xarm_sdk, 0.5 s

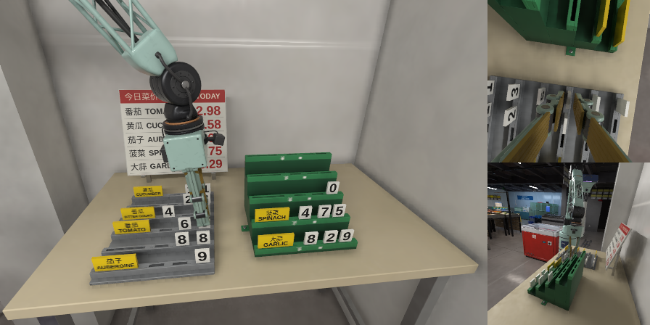R 741 319 61, 11 0 -99, 0 -100 0, 22. Base. Camera 783 -219 456, 11 90 -41, 99 -12 1
arm.set_servo_cartesian([740.9, 319.4, 60.7, 180.0, -6.4, 0.2])
arm.set_gripper_position(106)
base.move(0.0, 0.0, 0.0)

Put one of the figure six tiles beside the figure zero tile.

arm.set_servo_cartesian([740.8, 319.1, 55.8, 180.0, -6.0, 0.2])
arm.set_gripper_position(0)
base.move(0.1, 0.0, 0.0)
